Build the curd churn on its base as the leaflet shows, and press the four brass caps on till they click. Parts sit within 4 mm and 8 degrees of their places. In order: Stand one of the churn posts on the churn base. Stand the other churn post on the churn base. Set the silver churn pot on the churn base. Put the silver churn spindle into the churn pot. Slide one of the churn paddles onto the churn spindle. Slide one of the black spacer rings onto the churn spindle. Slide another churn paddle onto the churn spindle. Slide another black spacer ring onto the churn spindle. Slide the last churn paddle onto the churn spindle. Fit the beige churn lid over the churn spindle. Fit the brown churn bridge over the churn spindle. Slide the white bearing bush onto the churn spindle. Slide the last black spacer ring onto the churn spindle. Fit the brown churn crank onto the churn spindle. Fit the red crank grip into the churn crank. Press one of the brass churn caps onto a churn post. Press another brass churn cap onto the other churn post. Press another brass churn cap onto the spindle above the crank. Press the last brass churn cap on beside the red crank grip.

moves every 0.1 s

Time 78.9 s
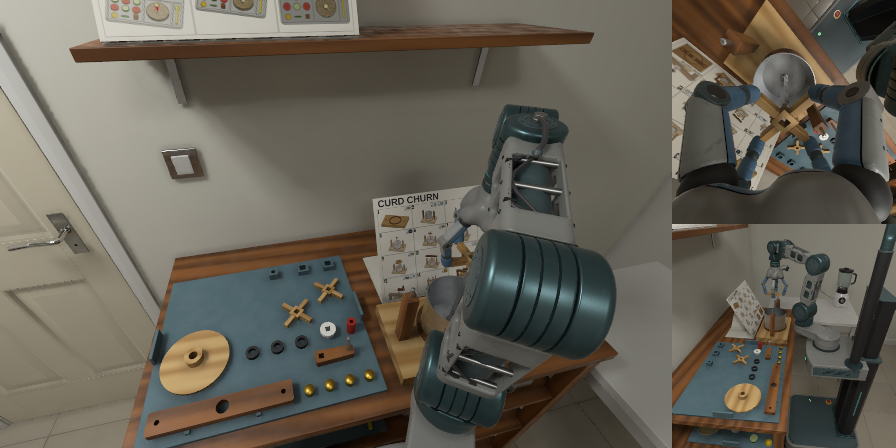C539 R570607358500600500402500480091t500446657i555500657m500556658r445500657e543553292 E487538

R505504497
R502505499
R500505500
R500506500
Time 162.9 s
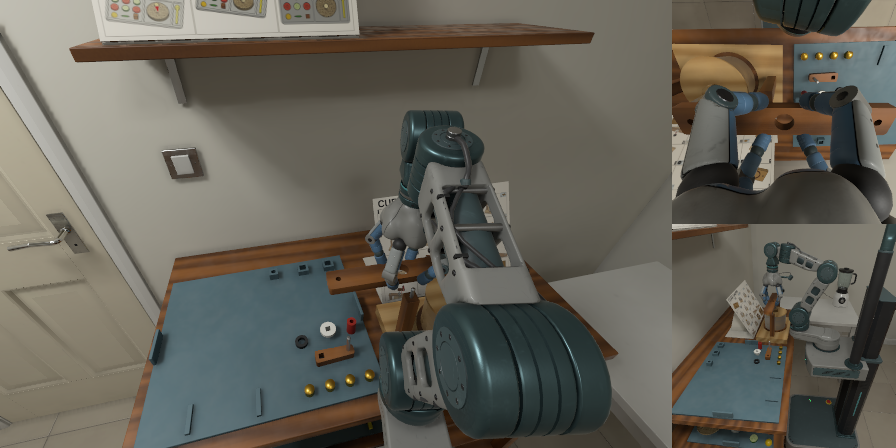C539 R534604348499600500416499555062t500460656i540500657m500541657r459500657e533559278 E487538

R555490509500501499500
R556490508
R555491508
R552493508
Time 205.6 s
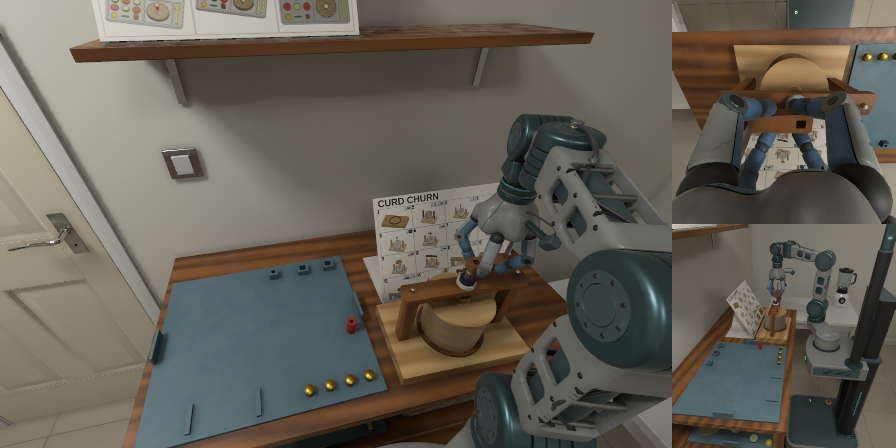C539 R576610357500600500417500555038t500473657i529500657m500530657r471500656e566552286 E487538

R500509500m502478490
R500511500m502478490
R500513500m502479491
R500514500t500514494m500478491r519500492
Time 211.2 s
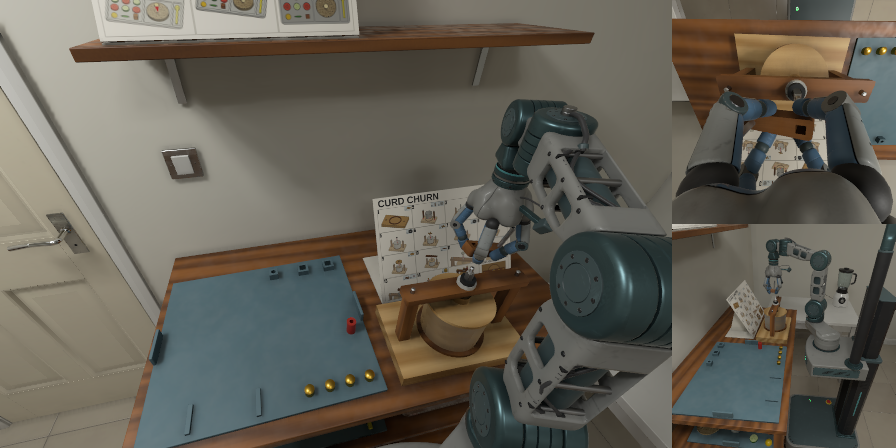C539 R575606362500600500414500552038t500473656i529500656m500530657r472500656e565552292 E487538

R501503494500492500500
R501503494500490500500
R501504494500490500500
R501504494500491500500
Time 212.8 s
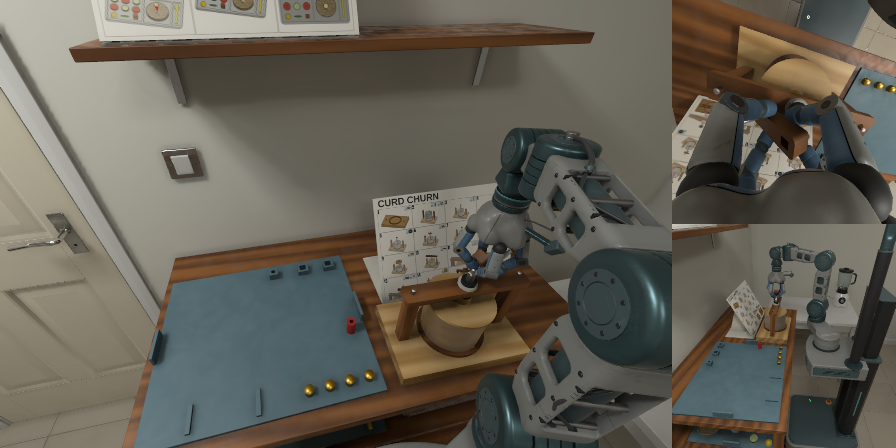C539 R576615358500600500404500530019t500474656i512500650m500512650r471500656e567552286 E487538

R500507499i501500501m499499499
Ri506500504m500498499r520500491
Ri496500498m499500500
hold
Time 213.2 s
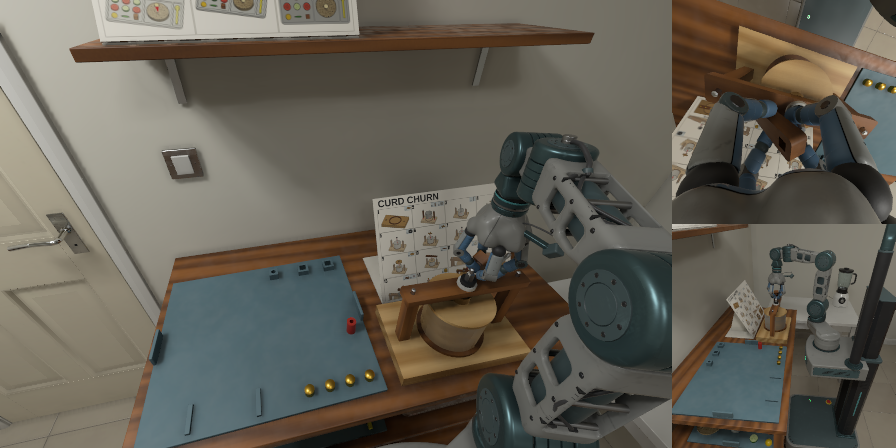C539 R576616358500600500405500530019t500474656i513500651m500512649r471500656e567552286 E487538

hold
R500496500500502500500
R500491500500505500500
R500486500500508500500
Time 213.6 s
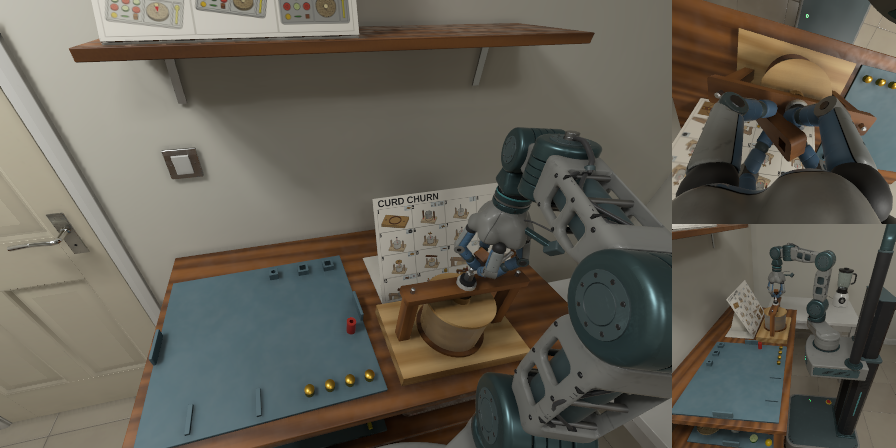C539 R576614358500600500406500534019t500474656i512500650m500512650r471500656e567552286 E487538

R499484500500510500500m499498500r520499491
R499485504500511500500m499498499r520499491
R498488508500511500500m500497499r520499491
R498491510499510500500r520499491
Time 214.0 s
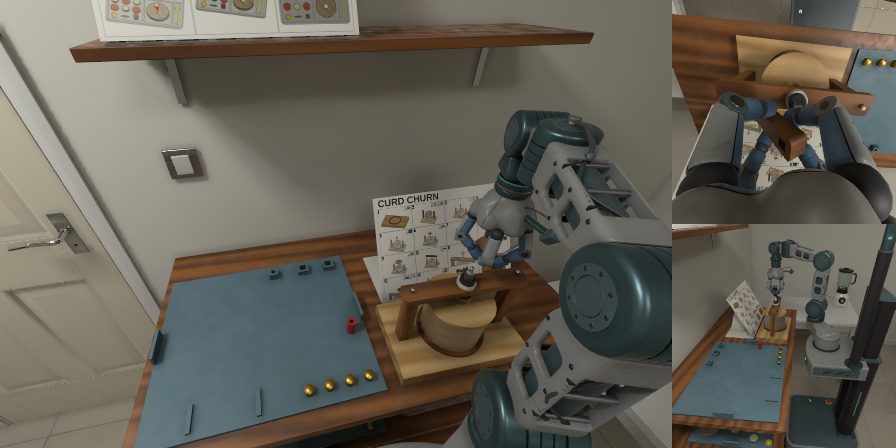C539 R576608360500600500413500549019t500474656i512500650m500512650r471500656e566552288 E487538

R498492510499508500500r520499491
R498494509500506500500t499512495r520499491
R499495507500504500500i497500498r520499490
R499497504r520499490
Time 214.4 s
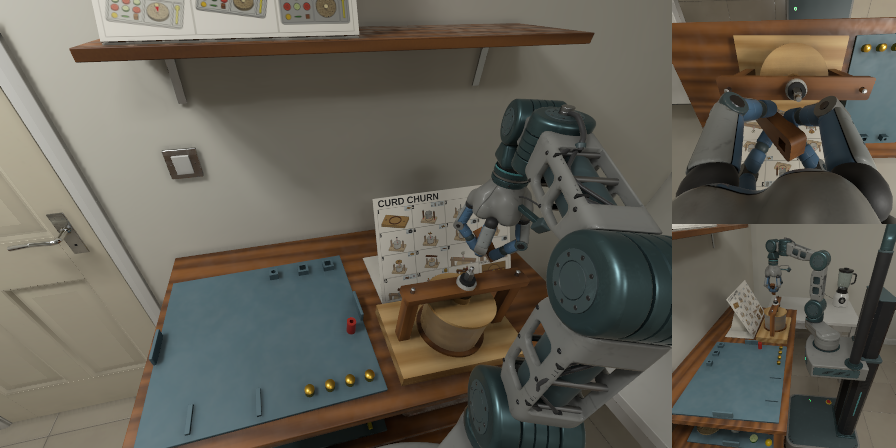C539 R575606363500600500417500556019t500474656i512500650m500512650r471500656e565552293 E487538

Rt499512495r520499490
Rt499512495r520499491
Rt499512495r520499491
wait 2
R500493500
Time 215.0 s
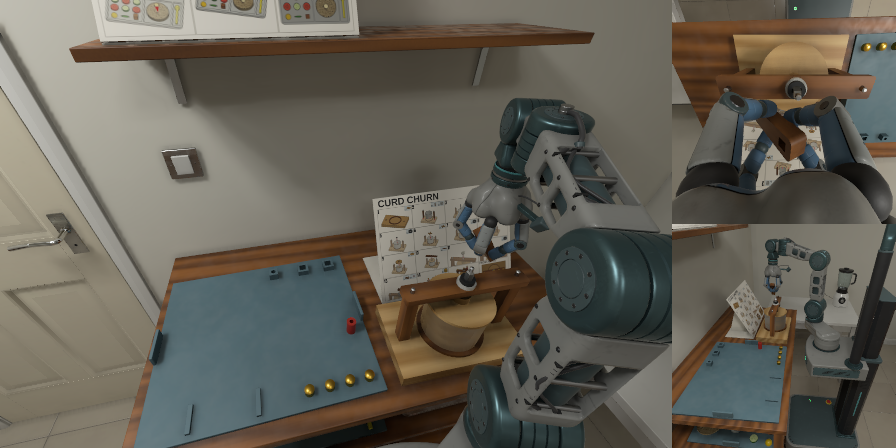C539 R575606363500600500417500556019t500474656i512500650m500512650r471500656e565552293 E487538

R500485500
R500480500
R499478500
R496482500
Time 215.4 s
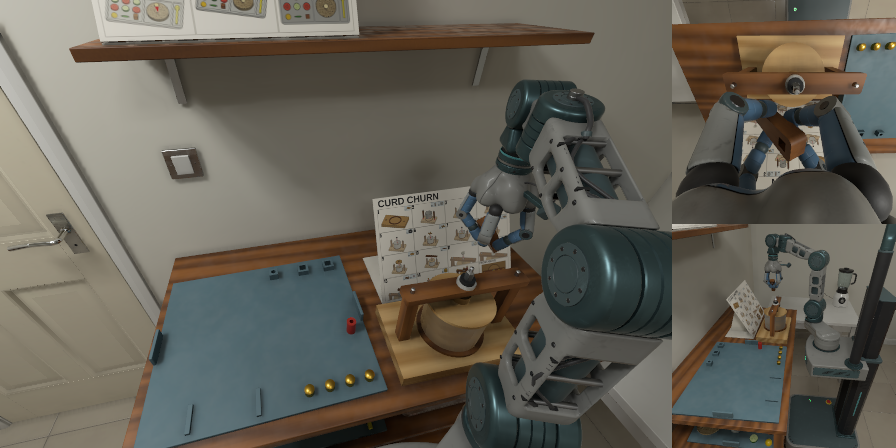C539 R575598363500600500417500556019t500474656i512500650m500512650r471500656e564552295 E487538

R490488500
R480498499e499500497
R469508499
R460517499
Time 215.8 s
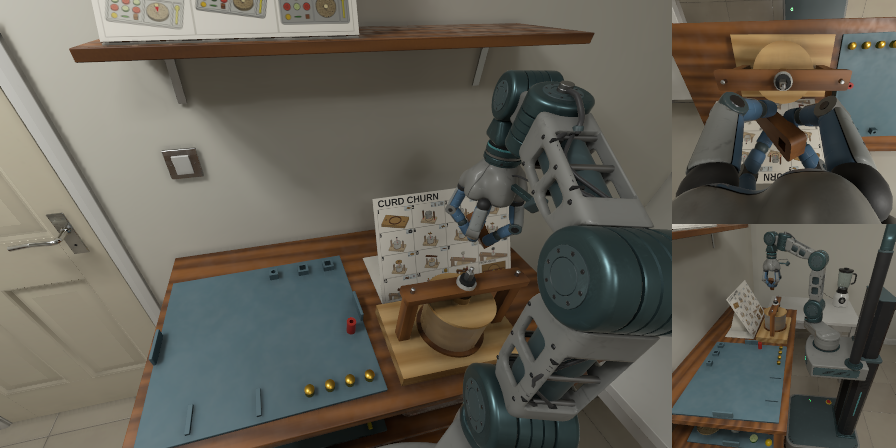C539 R567597363500600500417500556019t500474656i512500650m500512650r471500656e563552294 E487538

R452523501
R449525501
R449525500
R449525499
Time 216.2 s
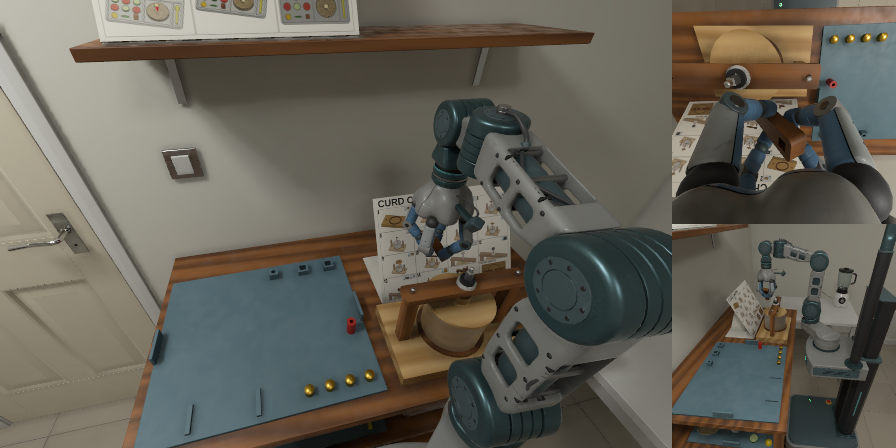C539 R546607363500600500417500556019t500474656i512500650m500512650r471500656e560552294 E487538

R448525498
R449525497
R450526496
R451528495
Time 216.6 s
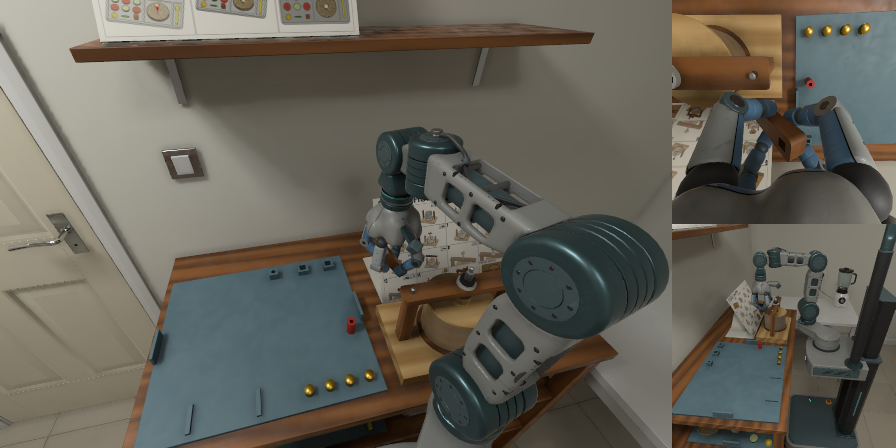C539 R525618362501600500417501556019t500474656i512500650m500512650r471500656e555552297 E487538

R452530493
R453531492
R453531492
R453531492t499511495r521501490
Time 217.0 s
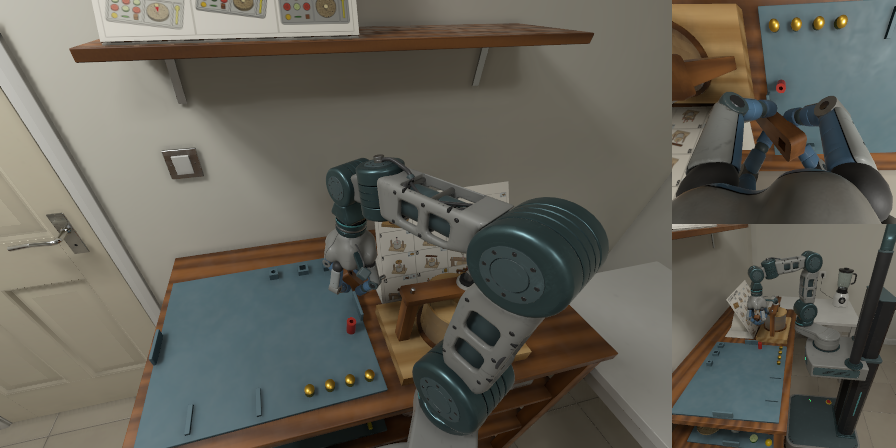C539 R504631359501600500417501556019t500474656i512500650m500512650r471500656e548552304 E487538

R453531491
R453531491
R454530491
R459530492
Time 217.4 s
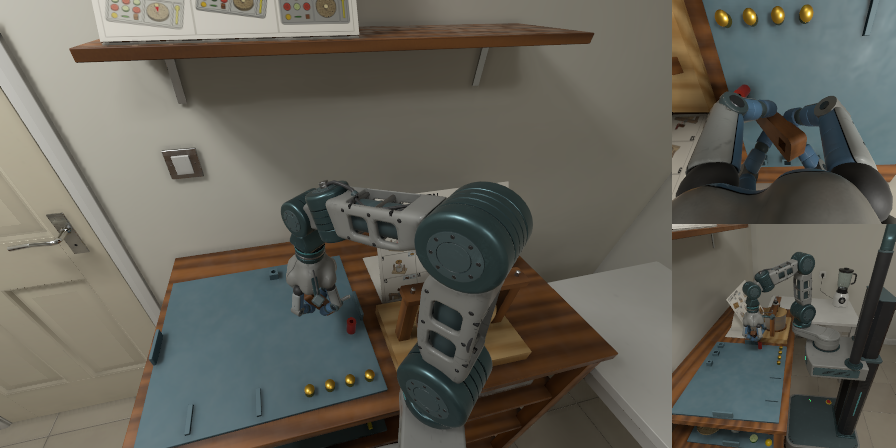C539 R485645355501600500417501556019t500474656i512500650m500512650r471500656e535553311 E487538

R465529493
R477528496
R489526498
R497519500t499511496r521501490
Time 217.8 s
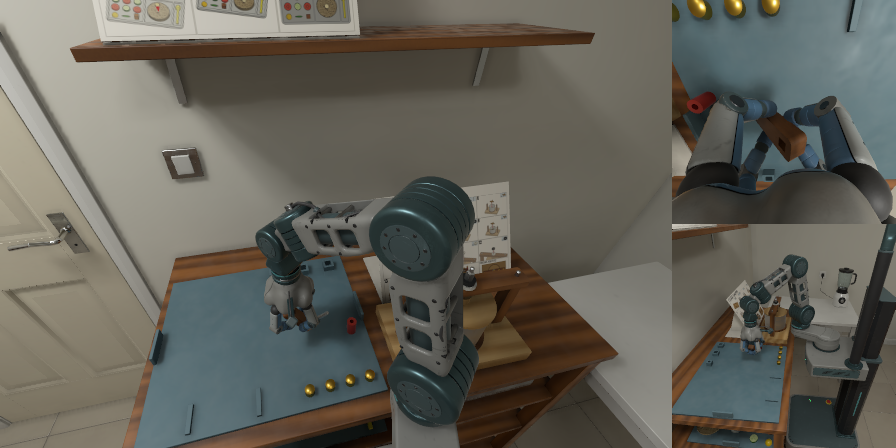C539 R474657353501600500417501556019t500474656i512500650m500512650r471500656e524555317 E487538

R499512501t499511496r521501490
R500506500t499511496r521501490
R501504500t499511495r521502490
R501503500t499511495r521502490
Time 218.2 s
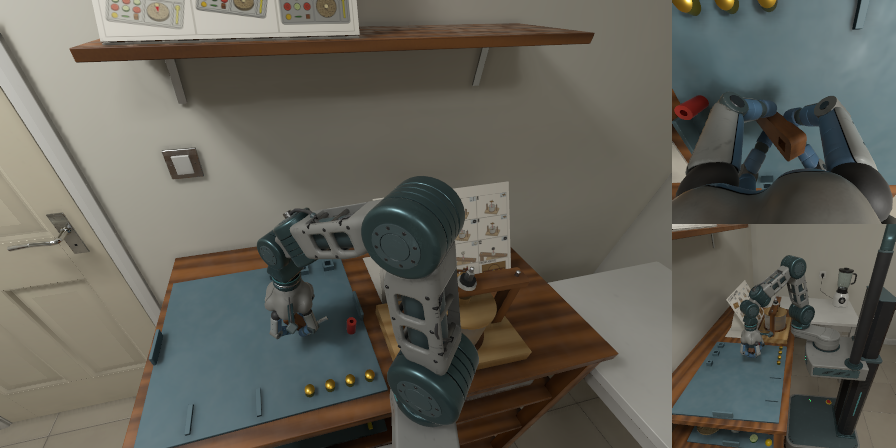C539 R474661353500600500417500556019t500474656i512500650m500512650r471500656e522555318 E487538

R500502500t499511495r521502490
Rt499511496r521502490
R500500500t499511496r521502490
Rt499511496r521502490
Rt499511496r521502490
R500500500t499511496r521502490
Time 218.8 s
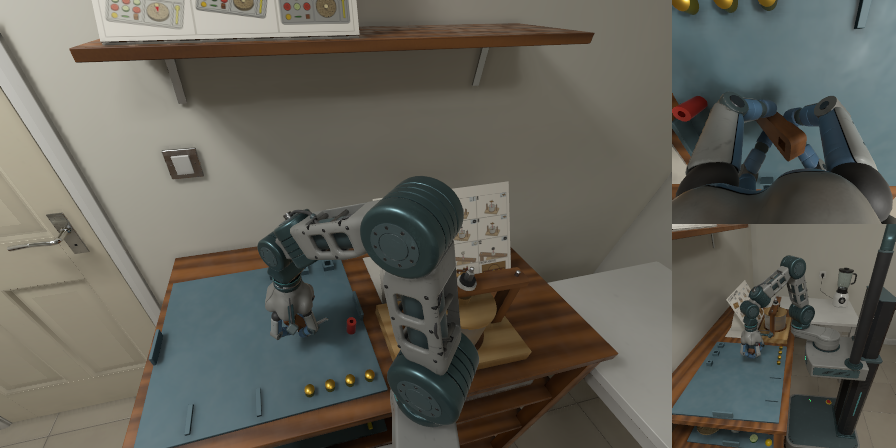C539 R474661353500600500417500556019t500474656i512500650m500512650r471500656e522555318 E487538

R500504500t499511496r521502490
R500507500t499511496r521502490
R500508500t499511496r521502490
R500506500t499511495r521502490
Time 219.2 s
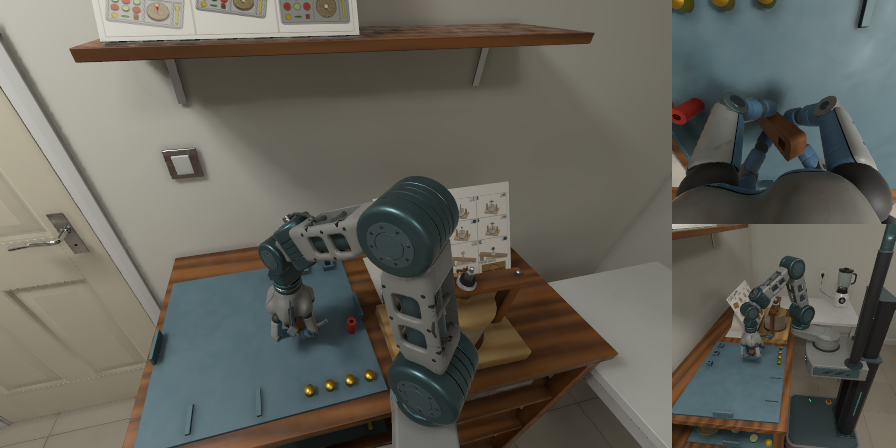C539 R474664353500600500417500556019t500474656i512500650m500512650r471500656e521556319 E487538

Rt499511495r521502490
R500501500t499511496r521502490
Rt499511496r521502490
Rt499511496r521502490
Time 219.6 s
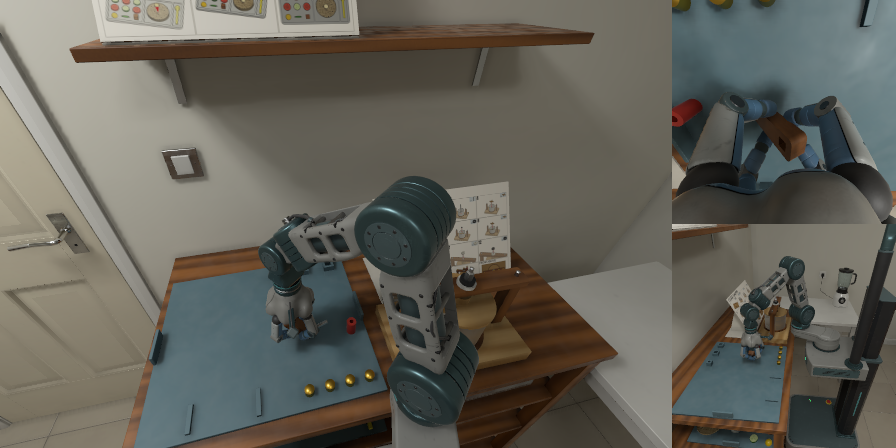C539 R474664353500600500417500556019t500474656i512500650m500512650r471500656e520556319 E487538

Rt500500501i502500502m500504499r504500500
Ri509500504m500504500r503500501
hold
Ri509500503m500504499r505500499
